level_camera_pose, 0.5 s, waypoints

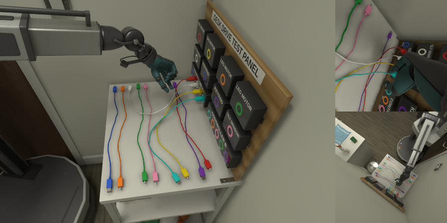R 16 499 607, 44 72 -53, 43 35 83, 10, tips 15 27 121, 15 67 123, 7 37 87, -8 32 78, -18 33 70. Base. Camera 644, 2 72 69, 100 -2 0
R504625402544572447543535583010t500500500i500500500m500500500r500500500l500500500 B500500500

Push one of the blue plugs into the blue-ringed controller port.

R504624402545572447544535583010t501501500r500499499l500500501 B481510500
